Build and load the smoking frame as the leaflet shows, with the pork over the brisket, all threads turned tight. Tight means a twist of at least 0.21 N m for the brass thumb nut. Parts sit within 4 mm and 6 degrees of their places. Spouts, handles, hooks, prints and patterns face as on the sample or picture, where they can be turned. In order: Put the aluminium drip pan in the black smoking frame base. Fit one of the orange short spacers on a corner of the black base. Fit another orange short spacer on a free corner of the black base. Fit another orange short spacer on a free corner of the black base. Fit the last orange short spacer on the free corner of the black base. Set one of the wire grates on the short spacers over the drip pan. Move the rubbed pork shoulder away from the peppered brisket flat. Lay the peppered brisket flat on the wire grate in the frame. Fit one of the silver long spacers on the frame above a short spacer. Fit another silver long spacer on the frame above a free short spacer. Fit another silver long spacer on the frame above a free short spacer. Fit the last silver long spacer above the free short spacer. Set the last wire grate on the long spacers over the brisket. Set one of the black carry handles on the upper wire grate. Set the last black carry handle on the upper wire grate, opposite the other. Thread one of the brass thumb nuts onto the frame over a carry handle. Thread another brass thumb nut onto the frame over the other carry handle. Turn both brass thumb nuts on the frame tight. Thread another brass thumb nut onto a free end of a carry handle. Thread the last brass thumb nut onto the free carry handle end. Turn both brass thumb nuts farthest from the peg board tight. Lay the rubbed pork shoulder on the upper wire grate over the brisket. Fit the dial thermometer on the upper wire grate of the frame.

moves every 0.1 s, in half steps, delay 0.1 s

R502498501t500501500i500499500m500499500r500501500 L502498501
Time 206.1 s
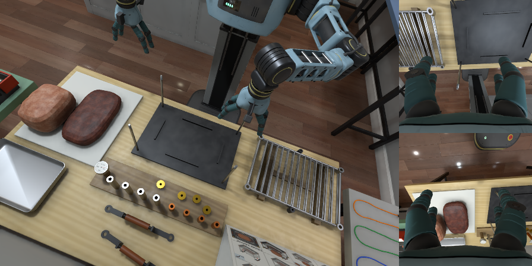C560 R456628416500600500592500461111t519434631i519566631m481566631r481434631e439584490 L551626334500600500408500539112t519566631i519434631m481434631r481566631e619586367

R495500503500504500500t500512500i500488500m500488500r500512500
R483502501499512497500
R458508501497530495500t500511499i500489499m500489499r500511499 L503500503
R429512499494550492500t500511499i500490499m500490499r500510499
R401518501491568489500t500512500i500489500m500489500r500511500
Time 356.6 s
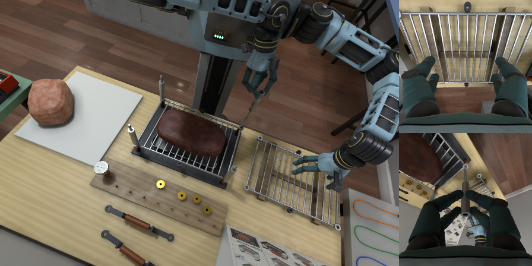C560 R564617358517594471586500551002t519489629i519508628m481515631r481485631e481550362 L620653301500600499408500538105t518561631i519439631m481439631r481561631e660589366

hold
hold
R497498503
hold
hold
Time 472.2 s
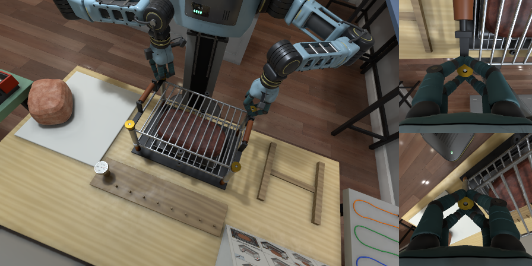C560 R485636384500600500535500406000t519494630i519509630m481504630r481496630e415594412 L567636353500600500417500555000t519503630i519493631m481493631r481506631e635588388

R503498503498662499500e500502500 L499500502500664500500
R503498503500662500500 L499500502500664500500
R504500501500662500500 L499500502500664500500
R502500501500664500500 L499500502502664501500
R502500501500664500500e501500498 L499500502502664501500
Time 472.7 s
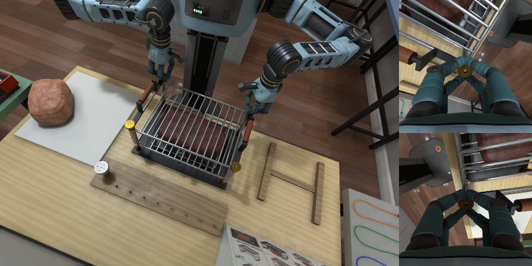C560 R485636384500600500435500424000t519495630i519509630m481504630r481496630e415594412 L567636353500600500508500600000t519503630i519493631m481493631r481506631e635589388

R502498501500656500500 L499500502502656501500
R502498501500616500500 L499500502500616500500
hold
L499498502500530500500
hold
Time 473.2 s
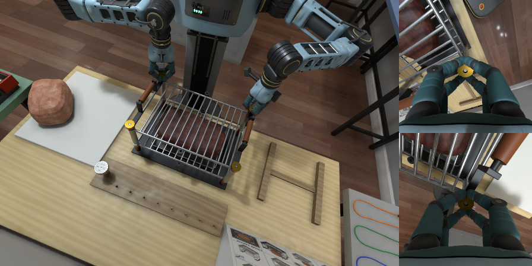C560 R485636384500600500400500495000t519495630i519509630m481504630r481496630e416594412 L567636353500600500578500563000t519503630i519493631m481493630r481506631e635589388

R501500503498504499500
hold
hold
hold
R499498502500496500500 L499498502500496500500t499493496
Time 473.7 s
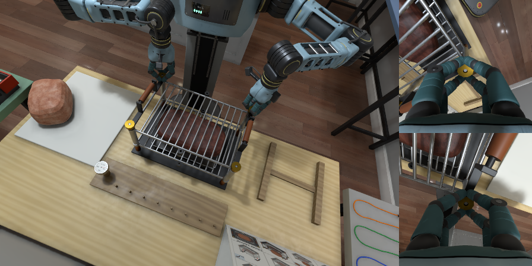C560 R485636384500600500400500498000t519495630i519509630m481504630r481496630e415594412 L567636353500600500580500561000t519503630i519493631m481493630r481506631e635589388

R499496502500484500500t499504498i500493497m500493497r500506497 L499496502500486500500t499497498i500510495m500508496r500490495
R499496502500444500500t499496499i500501499m500503499r500496499 L499496502500446500500t499505500i500500498m500499499r500500498e497492497
R499496502500402500500t499490501i500507501m500511501r500489501 L499496504498404499500t499512500i500491499m500491500r500509499
R501496503500366500500t499489501i500508501m500512501r500488501 L499496504498368499500t499512500i500489500m500490501r500511500
R501496503499350502500t500490501i500508501m500512501r500488501 L501496504498350499500t500511501i500489501m500490501r500511501
